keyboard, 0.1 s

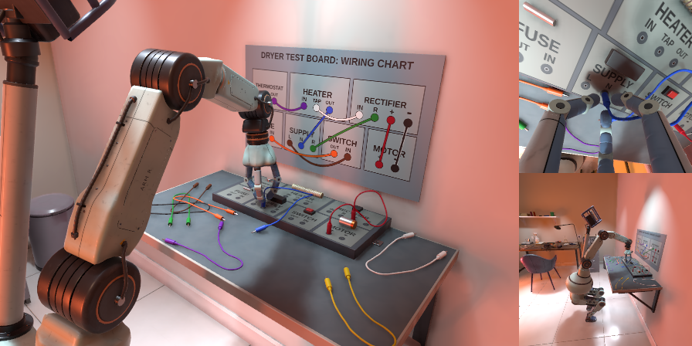R 14 441 959, 10 99 -11, 75 -15 -64, 21, tips 0 -18 146, 16 9 147, -16 10 146. Base. Camera 505, 0 36 93, 100 -1 0

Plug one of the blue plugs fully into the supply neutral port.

> r2 i1 q1 j1
